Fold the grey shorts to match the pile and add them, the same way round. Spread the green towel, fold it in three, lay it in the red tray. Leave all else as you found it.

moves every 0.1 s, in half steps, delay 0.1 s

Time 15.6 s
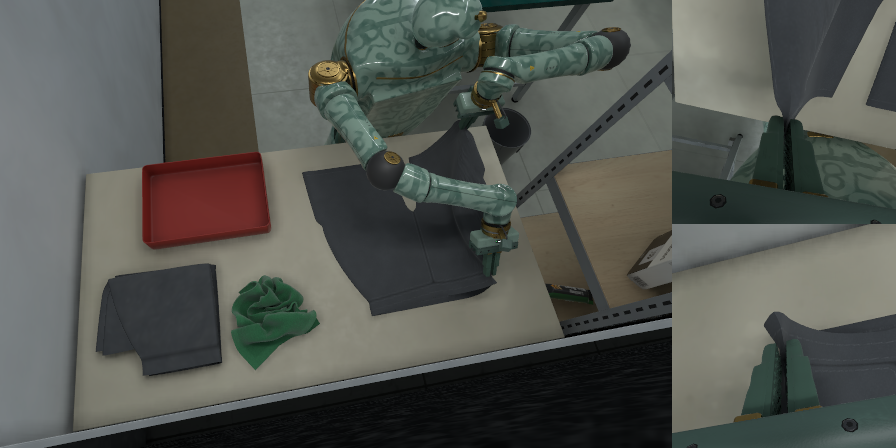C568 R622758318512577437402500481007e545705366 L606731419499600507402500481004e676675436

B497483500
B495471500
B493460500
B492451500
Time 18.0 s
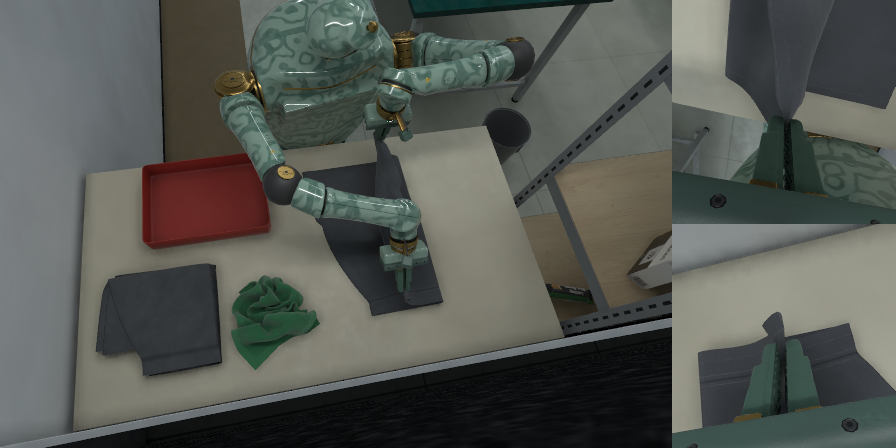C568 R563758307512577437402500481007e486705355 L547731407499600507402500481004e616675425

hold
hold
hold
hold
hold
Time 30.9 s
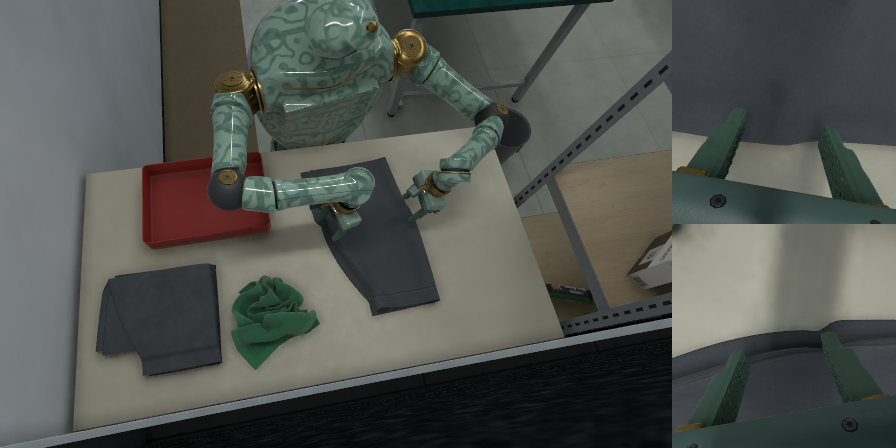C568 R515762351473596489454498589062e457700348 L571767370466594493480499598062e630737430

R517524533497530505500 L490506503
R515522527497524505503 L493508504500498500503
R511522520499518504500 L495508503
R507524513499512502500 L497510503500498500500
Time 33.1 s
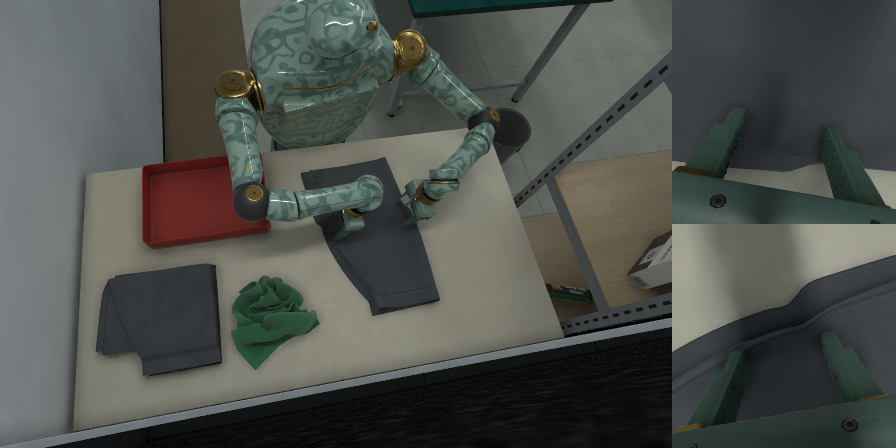C568 R519781359466594494477498597062e468715348 L569781371466594494478499597063e628745432

hold
hold
R500500500500500500497
hold
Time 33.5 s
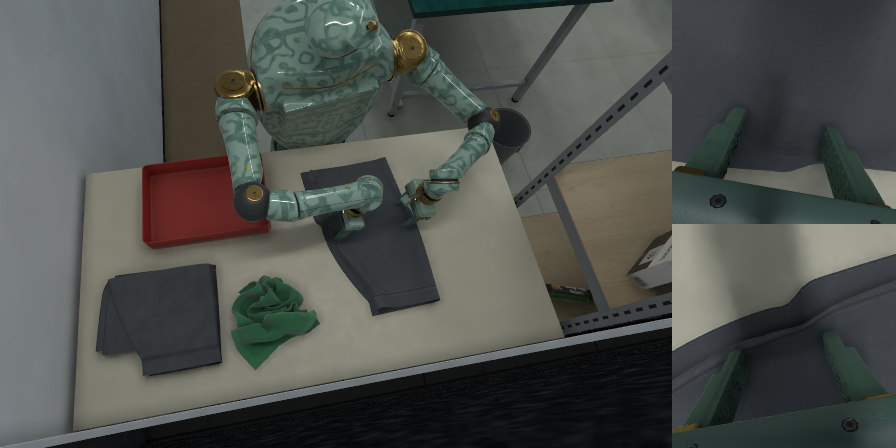C568 R519781359466594494477499597064e468715348 L569781371466594493478499597063e628745432

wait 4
R498502501500500500503
hold
hold
R500500500500500500497
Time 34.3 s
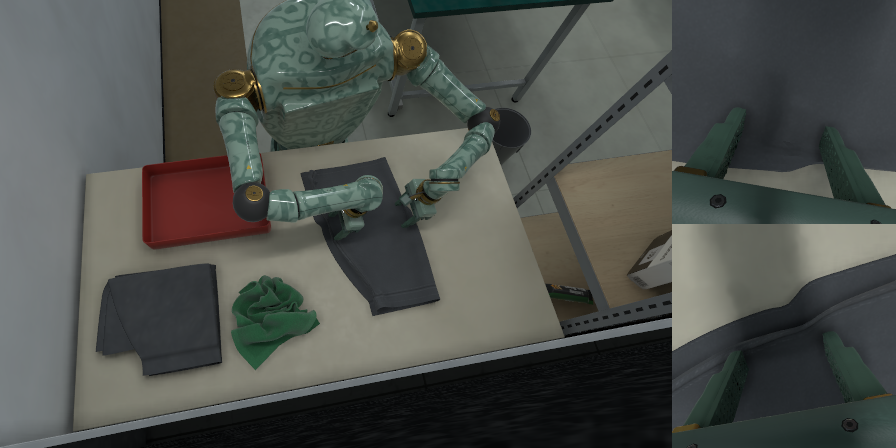C568 R519781359466594493477499597065e468715348 L569781371466594493478499597063e628745432

hold
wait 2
R500504500
R500506500
R500506500500500500503
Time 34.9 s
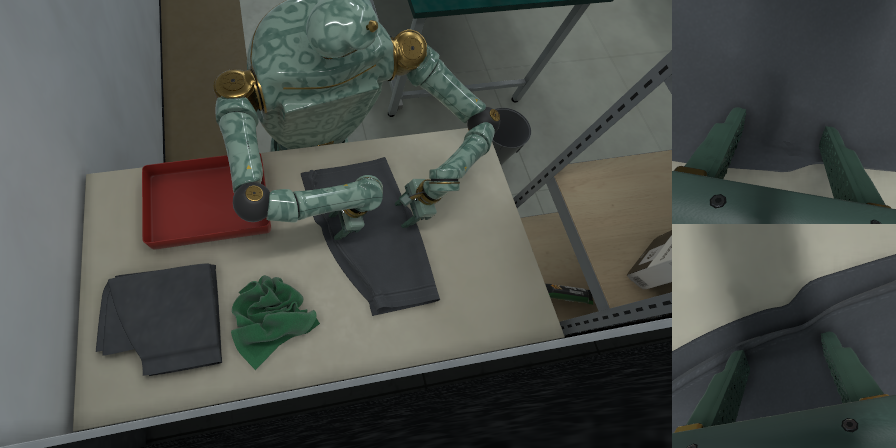C568 R519781359467594493477499597062e468715348 L569781371466594493478499597063e628745432

hold
hold
hold
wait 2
R498504501502500499495 L500504500502500499496
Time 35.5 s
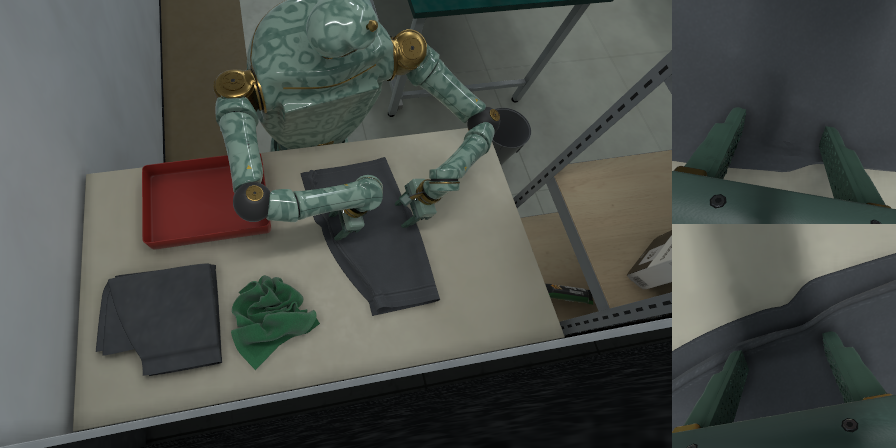C568 R519781359467594493477499597064e468715348 L569781371466594493478499597063e628745432

hold
L498504501500500500497
R500504500502500501497
hold
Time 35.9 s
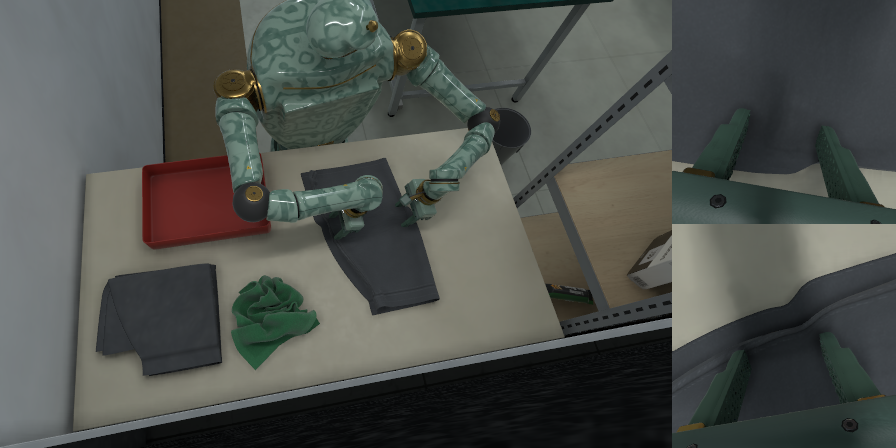C568 R519781359467594493477499597060e468715348 L569781371466594493478499597057e628745432

R498506501500500500500 L501504502
hold
R498504501502500499497 L499504502502500499497
hold
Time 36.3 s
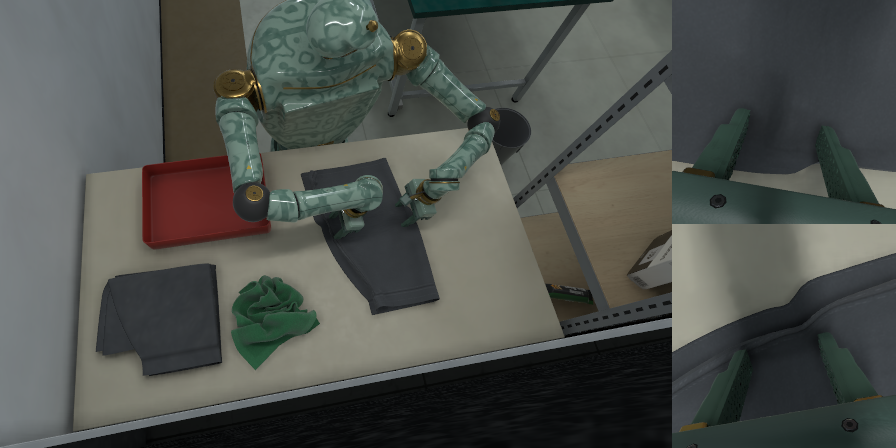C568 R519781359467594493477500597057e468715348 L569781371466594493477499597057e628745432

hold
hold
R499506502501500502495 L500504500502500501495
hold
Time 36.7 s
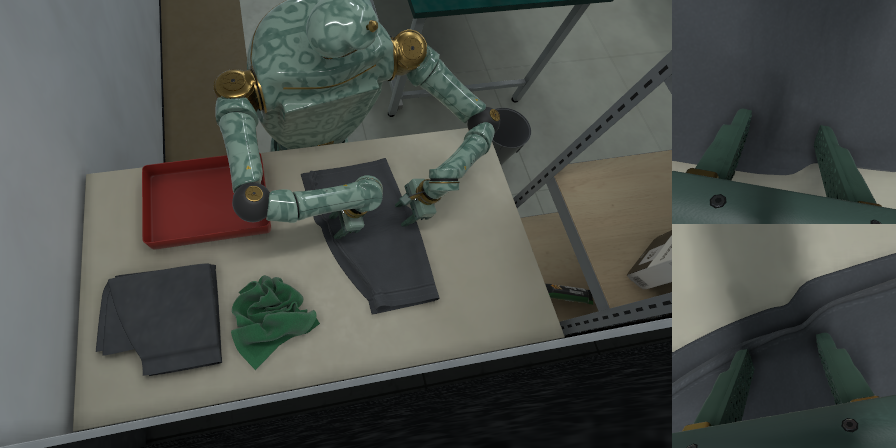C568 R519781359467594493477499597050e468715348 L569781371467594493477499597050e628745432

R498504501500500500497 L499504502502500499497
R498504501502500499500
R498504501502500499496 L499504502500500500497
hold
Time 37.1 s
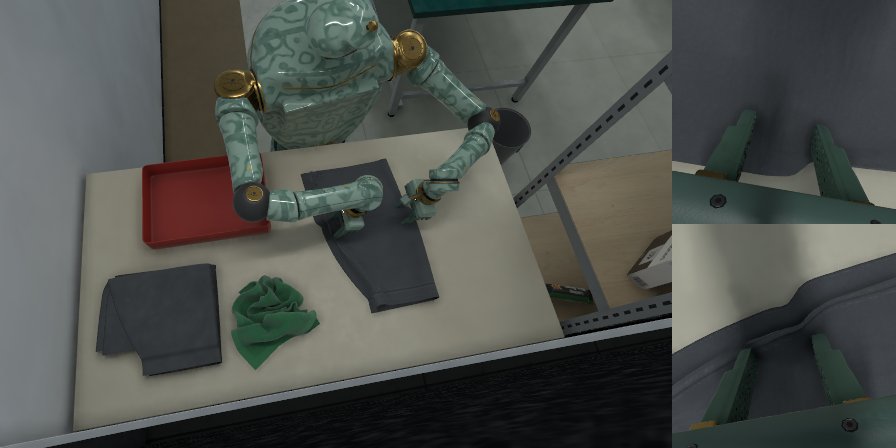C568 R519781359467594493477499597047e468715348 L569781371466594493477499597047e628745432

L501504502502500499497
hold
R500504500501500502495 L500504500502500499497
hold
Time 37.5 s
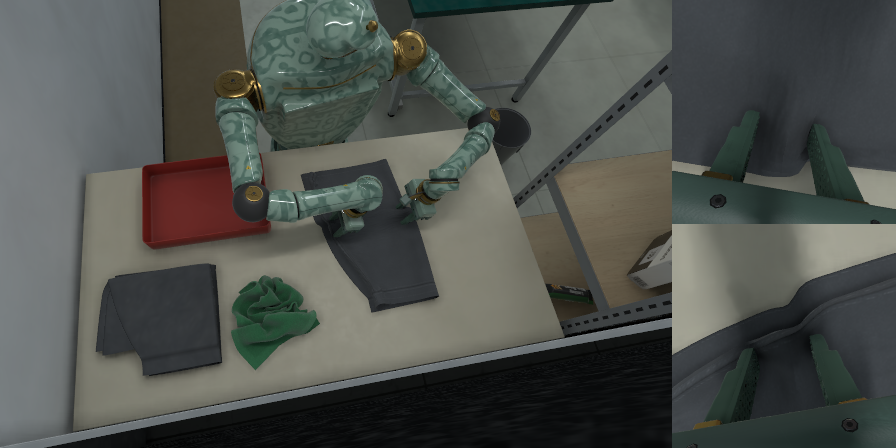C568 R519781359467594493477499597044e468715348 L569781371467594493477499597042e628745432

R499504502502500499497 L499504502500500500497
R499504502502500499500
R498504501500500500496 L501504502502500501496
hold
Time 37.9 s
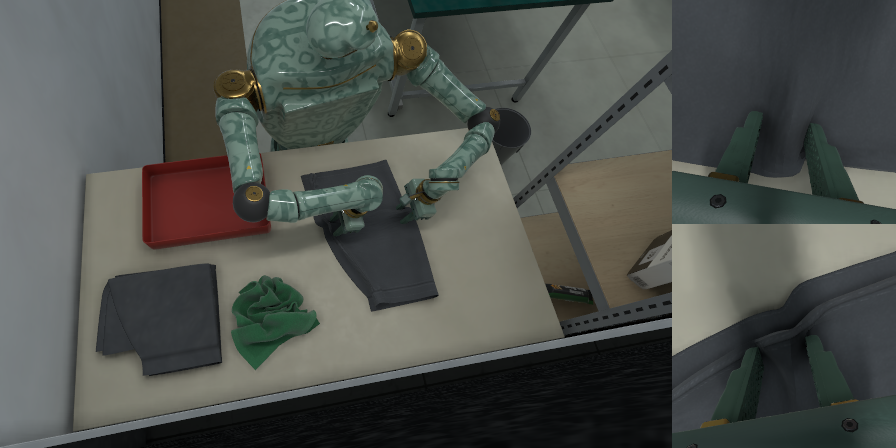C568 R519781359467594493477499597034e468715348 L569781371466594493477499597033e628745432

hold
hold
R498504501502500499495 L500504500500502500495
hold
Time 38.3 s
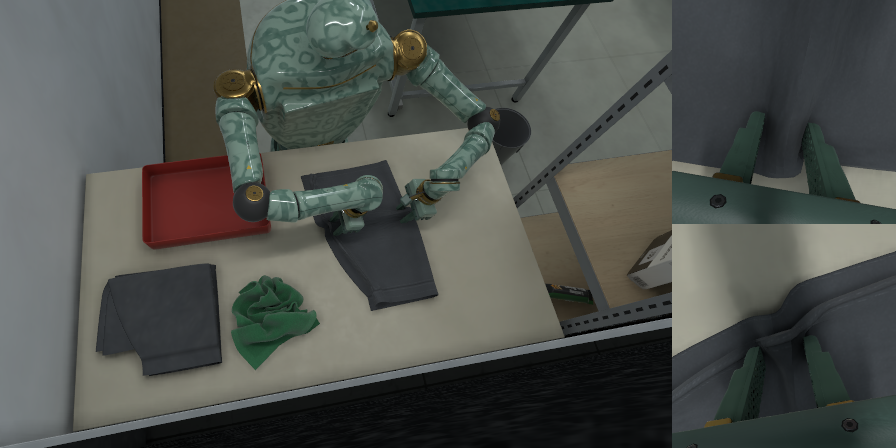C568 R519781359467594493477499597030e468715348 L569781371466594493477499597029e628745432

hold
R500506500501500502500 L499504502501500498497
R498506501501500502494 L499504502501500498494
R498504501
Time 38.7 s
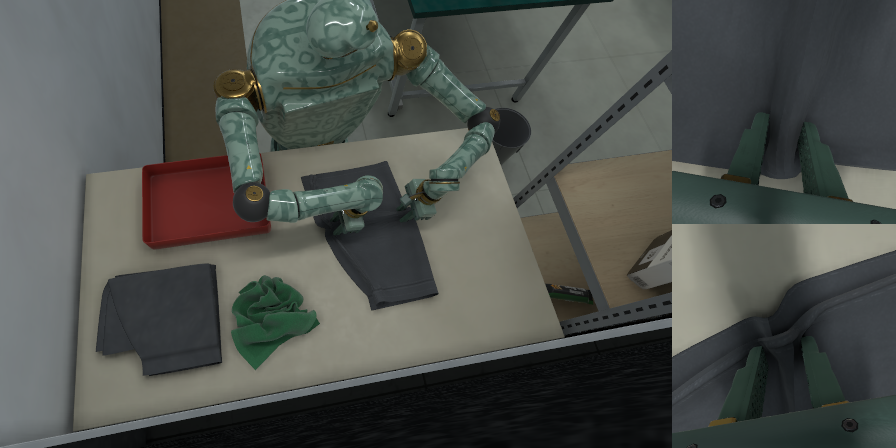C568 R519781359466594493478499597025e468715348 L569781371466594493478499598024e628745432

L500504500
hold
R499506502500500500494 L500504500500500500494
hold
hold
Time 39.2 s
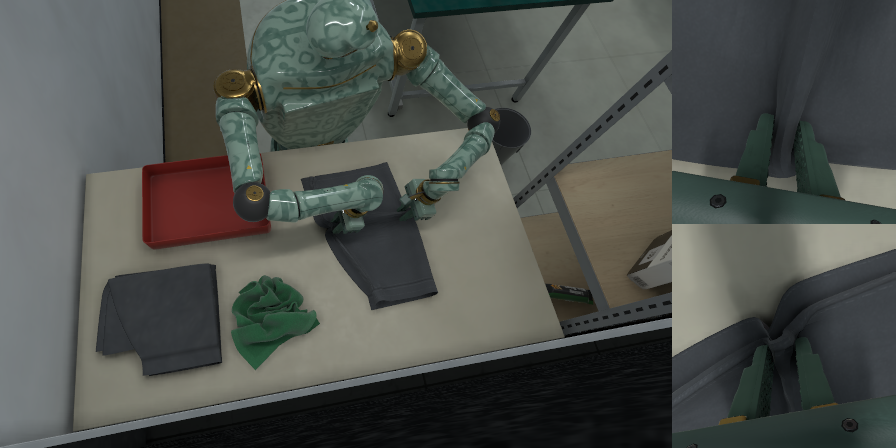C568 R519781359467594493478499597020e468715348 L569781371466594493478499598019e628745432

hold
R498504501502500499490 L501504502502500499490
R498504501502500499490 L501504502502500499490
R498506499500500500493 L500504500500500500493
R498506501501500502493 L500504500500500500493
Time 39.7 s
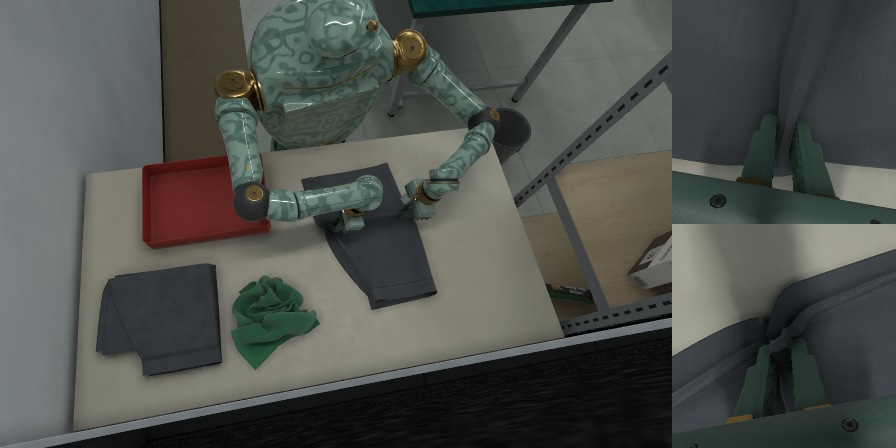C568 R519781359467594494478499597014e468715348 L569781371466594493478499597014e628745432

R498506501501500502494 L500504500502500499493
R498506501500500500494 L500504500502500499493
R498506501502500499495 L500504500500500500493
hold
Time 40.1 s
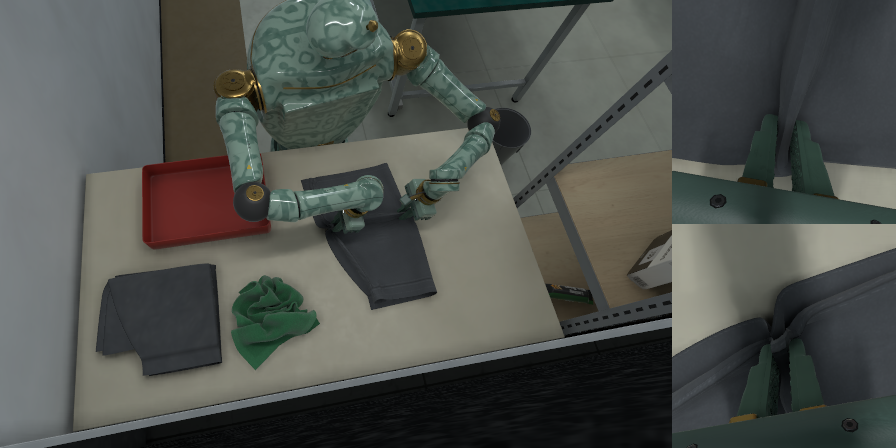C568 R519781359467594493478499597011e468715348 L569781371466594494478498597013e628745432

hold
hold
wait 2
R498494501500500500500 L500494500
R498482501498500501500 L500482500
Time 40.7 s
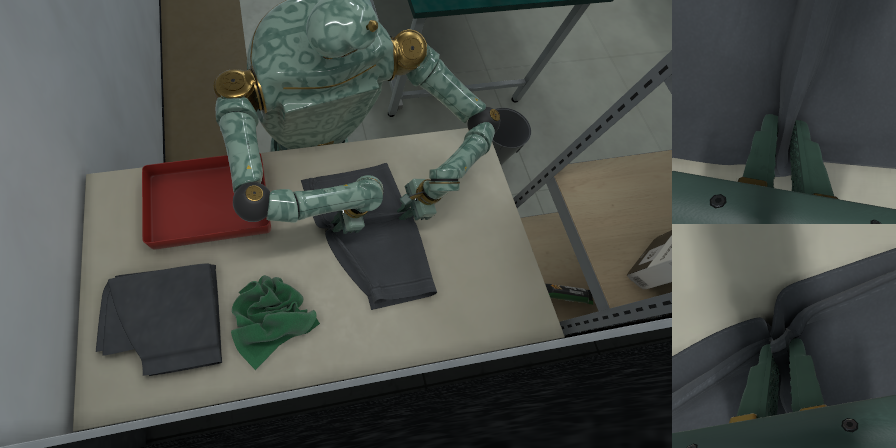C568 R519781359467594494478499597011e468715348 L569781371466594493478499597013e628745432

R498472499 L499472498498500499500
R498466501496500501500 L498466499496500499500
R500462500496500499500 L498464501496500499500
R499460498496500499500 L499462498496500501500
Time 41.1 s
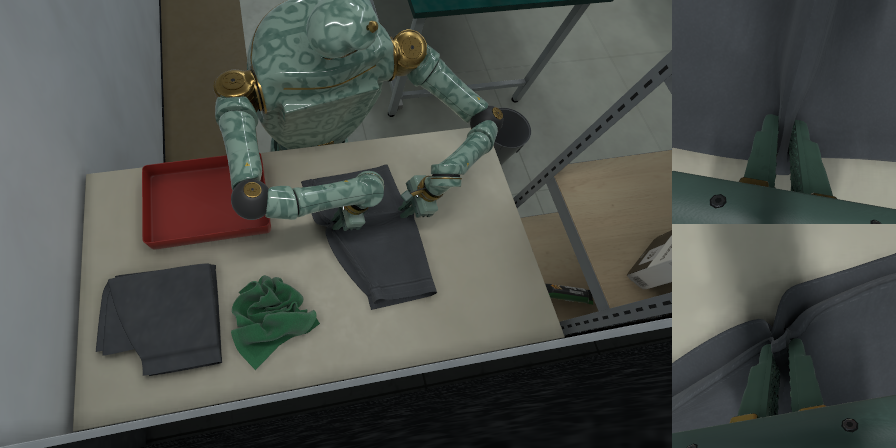C568 R519775359467594492478501597011e467711348 L569775371467594492478501598012e629742431

R499456498496500499500 L501458498496500501500e502484493
R500454500496500499500 L499454498496500499500
R500450500496500499500 L499450498496500499500
R499448498494500502500 L499448498494500500500
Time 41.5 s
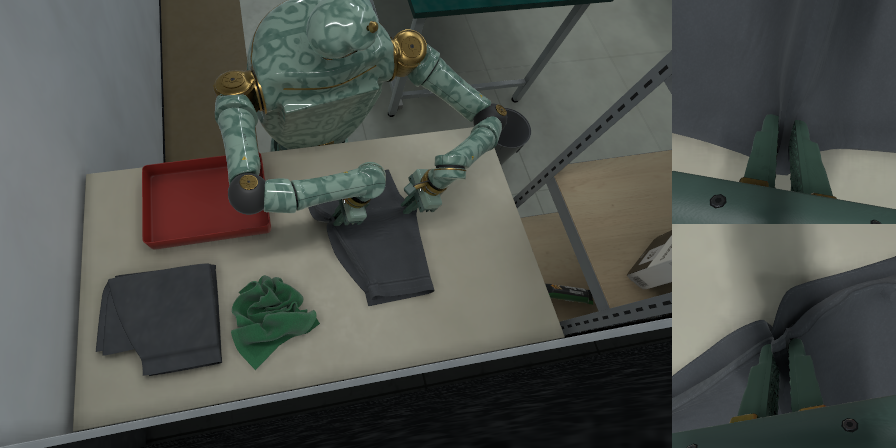C568 R519767358468594489477504597010e467705348 L569767370467594489478503597011e630738430

R501444498492500500500 L499444498494500500500
R501442498492500500500e498462509 L499442498493500498500
R499438496491500498500e494460510 L499436496491500498500
R499434496491500498500e495458512 L499434496491500498500
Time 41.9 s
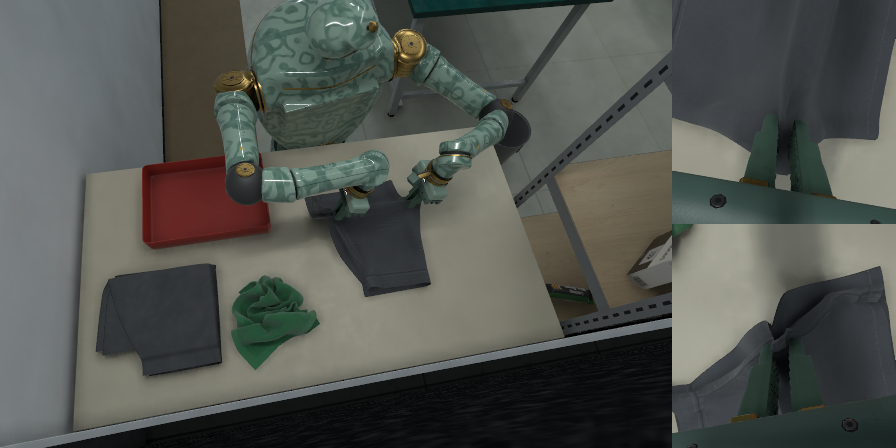C568 R519754357468593484477509597010e467696350 L569754369468594484478509597011e631731428

R501432498492500500500e498454515 L501430498492500500500
R501434498492500500500e498450517 L501432498492500500500
R500458500494500500500 L499456498494500500500
hold
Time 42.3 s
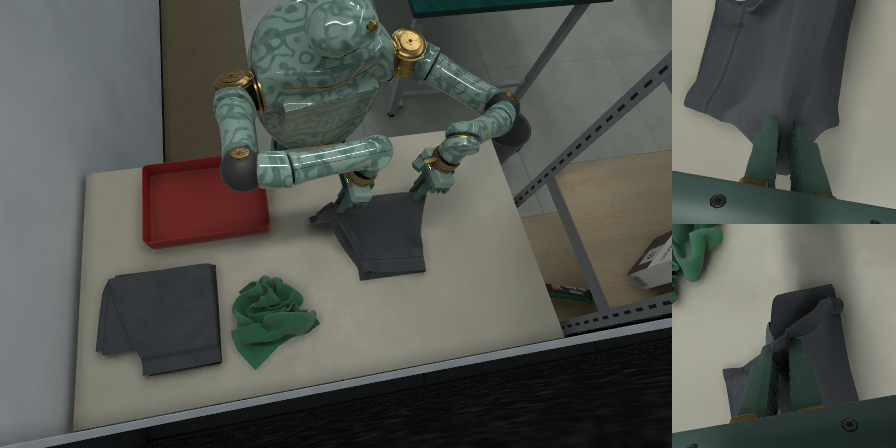C568 R520742357469593479477515596010e466686353 L570742369469593479478515596011e632722427

hold
hold
hold
hold
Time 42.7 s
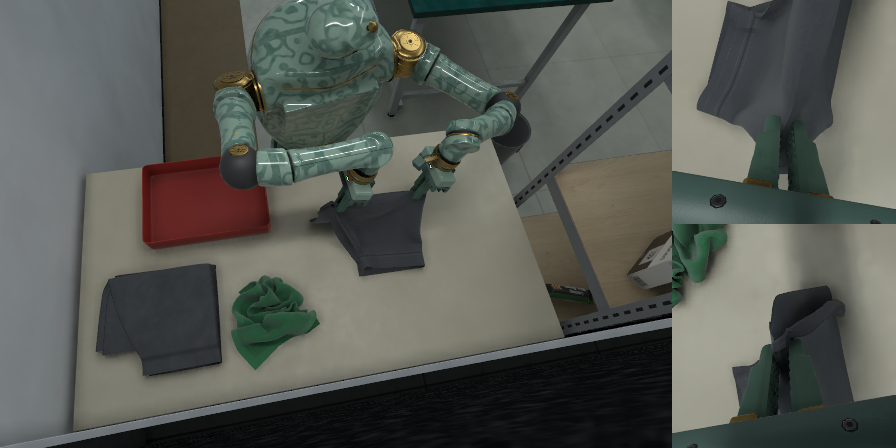C568 R520740357469593477478516596010e466685354 L569740368469592478478516596008e632721426

hold
hold
L501498502
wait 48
R495474487496498499500 L494474493496498499500
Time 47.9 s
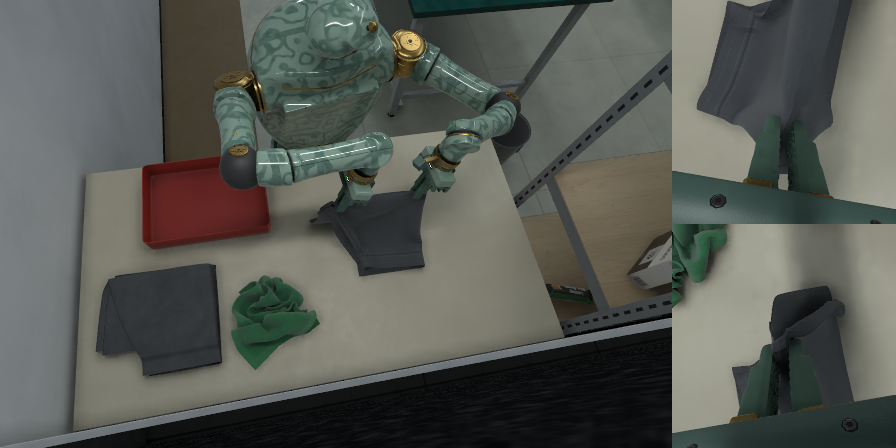C568 R520740357469593478478516596010e466685353 L570740368469592478478516596008e632721426

R492448475492496500500 L490448484491496498500
R491436471490496501500 L486434479489496499500
R491438471488496501500 L489436480488494501500
R492438469488496501500 L491438480488494501500
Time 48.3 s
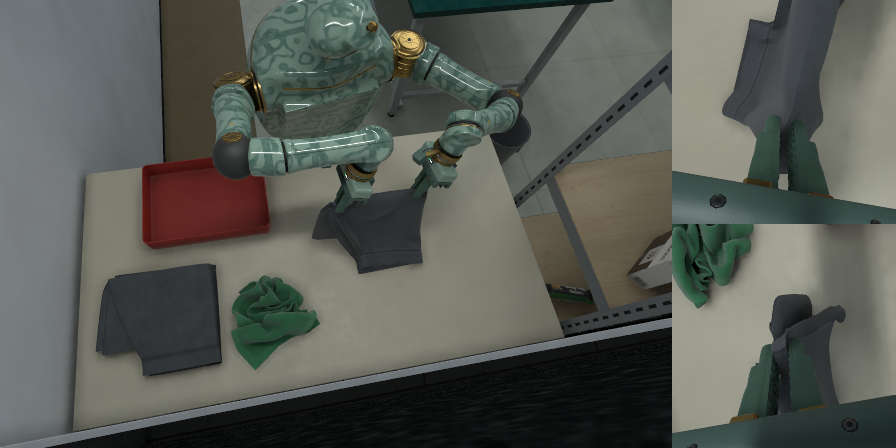C568 R518730351470591472475521595010e463679356 L567730365470591472476521595008e630716424

R490438470488494501500 L489438480489496499500
R490438470489494499500 L486436479489496499500
R490438470489496499500 L488436478488494501500e480470480
R492438471488496501500 L489438480488494501500
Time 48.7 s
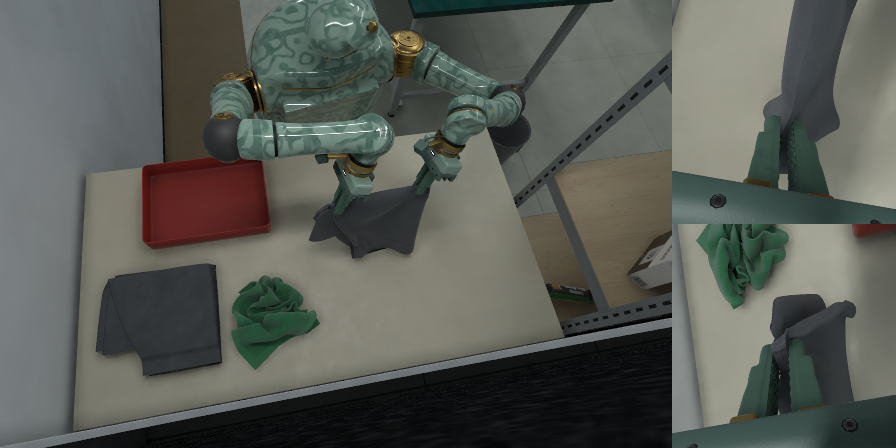C568 R516717344472589464472529592010e460670361 L565717360472589464472529592008e627708420

R492438471488496501500 L489438480489496499500
R491438471489494499500 L489436480489496499500
R488438470489494499500 L487436481488494501500
R491438471488496501500e493480520 L489438480488494501500
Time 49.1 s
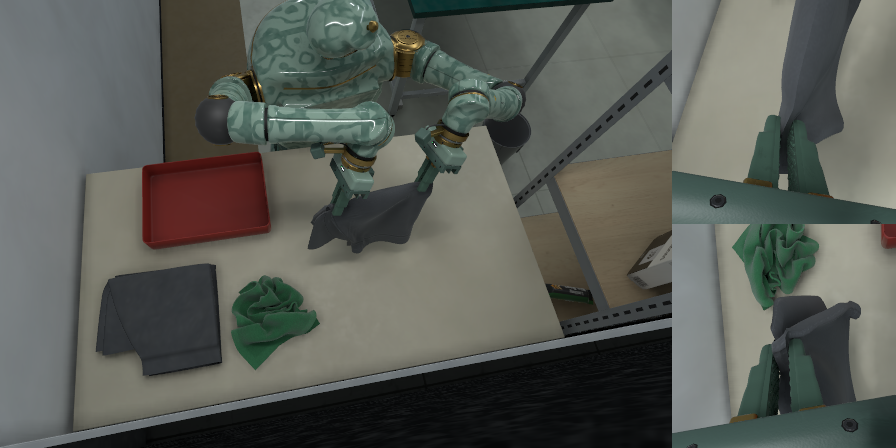C568 R515704338474586456469536588010e457663366 L563704355473586456469535588008e623701416

R493440473488496501500 L491442482490496501500
R495462483 L493462489494498500500
hold
hold
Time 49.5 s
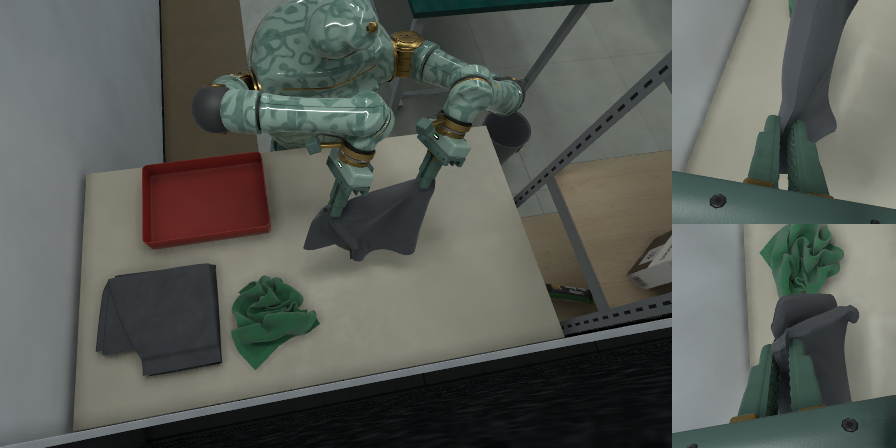C568 R513695333475583450467541585010e456659370 L561695352474583451467540585008e619694414

L501498502498500501500
L501498502
hold
hold
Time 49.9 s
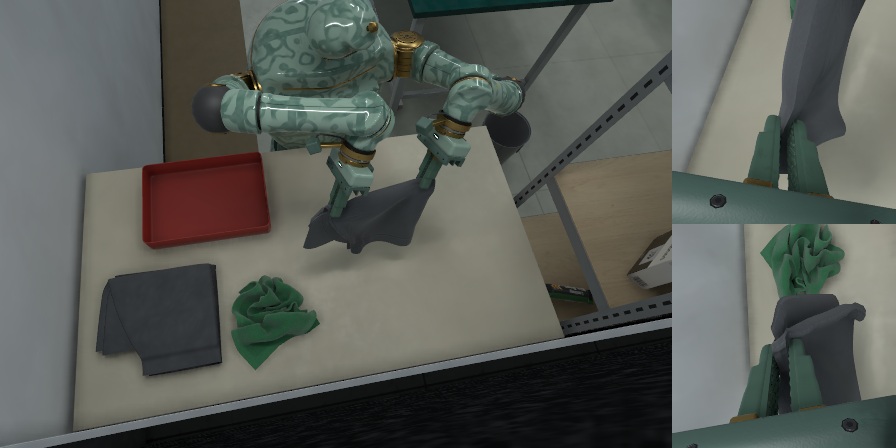C568 R514695333474583450467541585010e456659370 L561695352474583450467541585008e619694414

hold
hold
hold
hold
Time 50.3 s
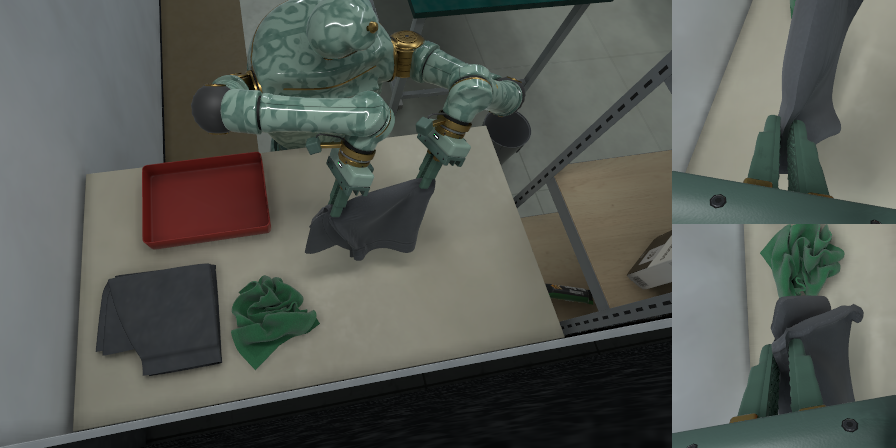C568 R514695333475583450467541585010e456659370 L561695352474583450467541585008e619695414

hold
hold
hold
hold
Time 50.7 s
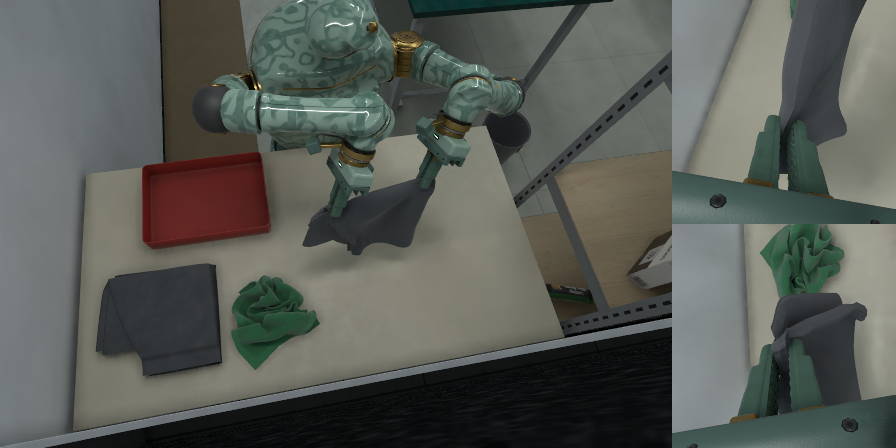C568 R514695333475583450467541585010e456659370 L561695352474583450467541585008e619695414

hold
hold
hold
hold
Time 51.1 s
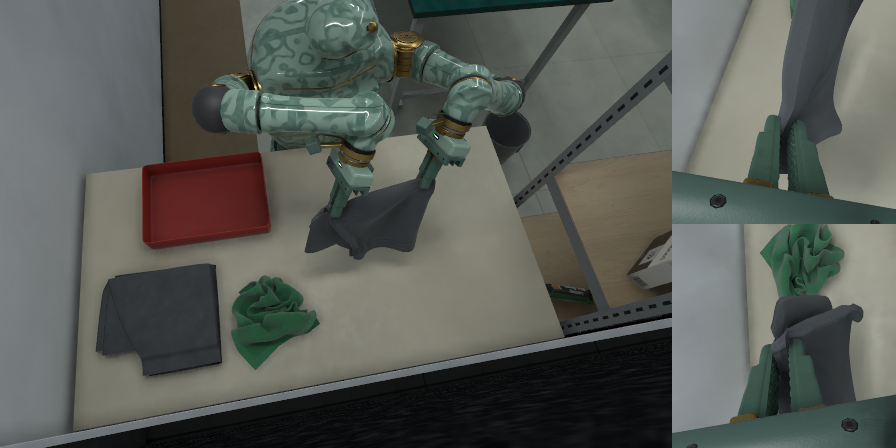C568 R514695333475583450467541585010e456659370 L562695352474583450467541585008e619695414

hold
hold
hold
hold
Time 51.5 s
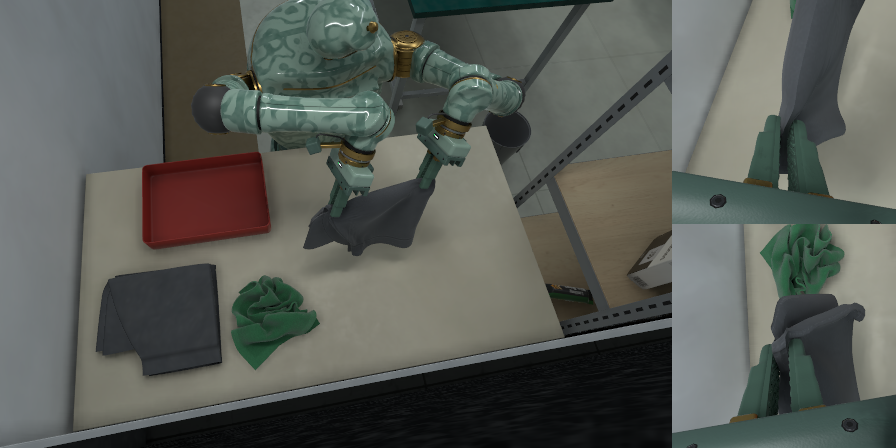C568 R514695333475583450467541585010e456659370 L561695352474583450467541585008e619695414

hold
hold
hold
hold
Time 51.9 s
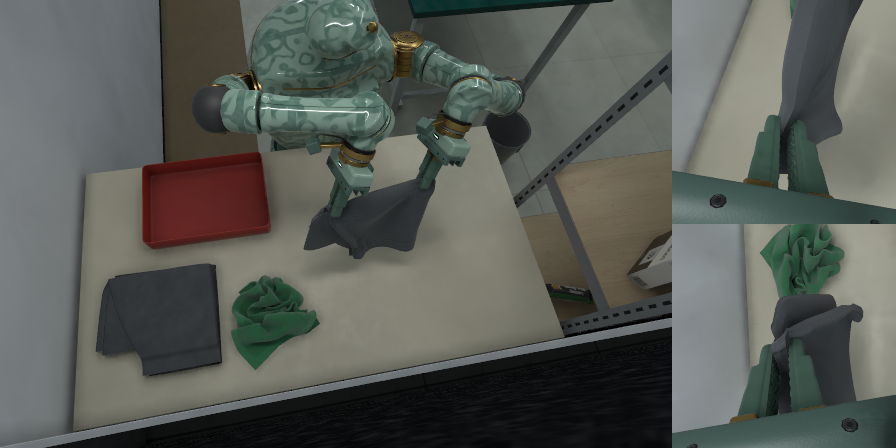C568 R514695333475583450467541585010e456659370 L561695352474583450467541585008e619695414

hold
hold
hold
hold
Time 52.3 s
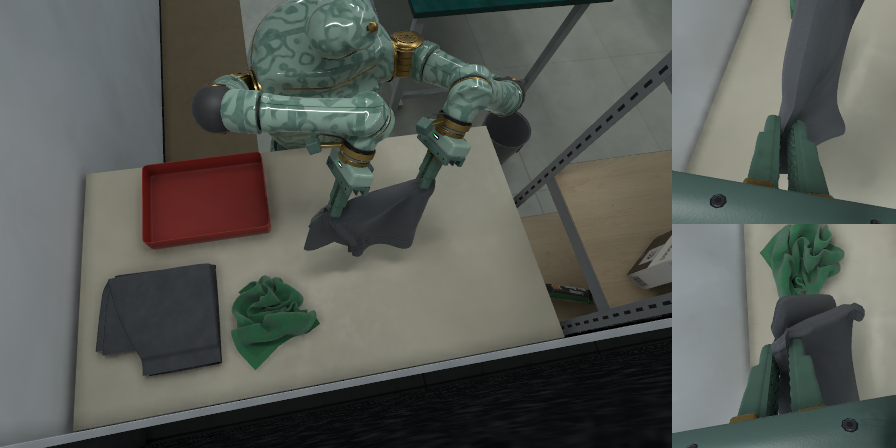C568 R514695333475583450467541585010e456659370 L561695352474583450467541585008e619695414

hold
hold
hold
hold
